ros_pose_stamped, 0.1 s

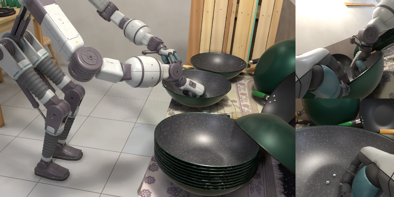R 836 46 562, 1 44 -90, 100 -8 -3, 0, tips 24 45 133, 27 68 136, 9 54 86. L 699 195 656, 49 -46 -74, -54 51 -67, 0, tips 23 -54 151, 30 -72 153, 6 -73 154. Base. Camera 923 -1478 1347, -20 87 -46, 97 23 2
right_pose: {position: {x: 0.8355, y: 0.0456, z: 0.5620}, orientation: {x: -0.718, y: -0.658, z: -0.157, w: 0.165}}
right_gripper: {position: 0.0000}
right_thumb: {thumb_x: 0.0242, thumb_y: 0.0452, thumb_z: 0.1330}
right_index: {index_x: 0.0274, index_y: 0.0679, index_z: 0.1356}
right_middle: {middle_x: 0.0089, middle_y: 0.0543, middle_z: 0.0860}
left_pose: {position: {x: 0.6987, y: 0.1952, z: 0.6558}, orientation: {x: -0.368, y: 0.857, z: -0.332, w: 0.142}}
left_gripper: {position: 0.0000}
left_thumb: {thumb_x: 0.0231, thumb_y: -0.0545, thumb_z: 0.1512}
left_index: {index_x: 0.0303, index_y: -0.0716, index_z: 0.1534}
left_middle: {middle_x: 0.0063, middle_y: -0.0729, middle_z: 0.1536}
base: {forward: 0.0000, left: 0.0000, turn_left: 0.000}

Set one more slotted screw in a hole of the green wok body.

right_pose: {position: {x: 0.8344, y: 0.0461, z: 0.5640}, orientation: {x: -0.714, y: -0.663, z: -0.153, w: 0.165}}
right_thumb: {thumb_x: 0.0242, thumb_y: 0.0472, thumb_z: 0.1323}
right_index: {index_x: 0.0276, index_y: 0.0665, index_z: 0.1356}
right_middle: {middle_x: 0.0089, middle_y: 0.0543, middle_z: 0.0866}
left_pose: {position: {x: 0.6987, y: 0.1950, z: 0.6558}, orientation: {x: -0.368, y: 0.857, z: -0.333, w: 0.142}}
left_thumb: {thumb_x: 0.0251, thumb_y: -0.0715, thumb_z: 0.1442}
left_index: {index_x: 0.0293, index_y: -0.0566, index_z: 0.1474}
left_middle: {middle_x: 0.0066, middle_y: -0.0685, middle_z: 0.1516}
base: {forward: -0.0001, left: 0.0000, turn_left: 0.000}
